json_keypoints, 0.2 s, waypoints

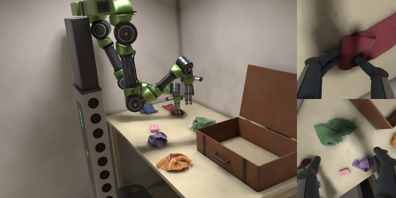R 436 -257 252, 7 0 -100, -67 -74 -5, 126, tips 0 -75 146, 12 74 147, -12 74 147. L 549 107 24, 11 14 -98, 57 80 18, 32, tips 0 25 145, 12 -24 146, -12 -24 147. Base. Camera -457 -1692 815, 38 87 -31, 90 -42 -9
{"right": {"points": [427.6, -257.4, 371.5, 485.0, -203.0, 255.4, 386.4, -310.6, 248.2], "thumb": [0.0, -74.7, 145.6], "index": [11.5, 73.6, 146.5], "middle": [-11.5, 74.0, 147.0]}, "left": {"points": [536.2, 90.0, 141.8, 564.1, 128.0, 28.5, 534.5, 86.7, 19.1], "thumb": [0.0, 24.9, 145.3], "index": [11.5, -24.0, 146.3], "middle": [-11.5, -23.9, 146.5]}, "base": [0.0, 0.0, 0.000]}

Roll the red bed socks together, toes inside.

{"right": {"points": [428.1, -257.2, 371.5, 485.5, -202.9, 255.3, 387.0, -310.5, 248.2], "thumb": [0.0, -74.9, 145.3], "index": [11.5, 72.9, 147.2], "middle": [-11.5, 74.4, 146.8]}, "left": {"points": [538.7, 93.2, 139.5, 562.2, 126.5, 24.7, 537.8, 92.5, 17.6], "thumb": [0.0, 20.4, 145.3], "index": [11.5, -20.1, 146.3], "middle": [-11.5, -19.4, 146.5]}, "base": [0.2, 0.1, 0.000]}
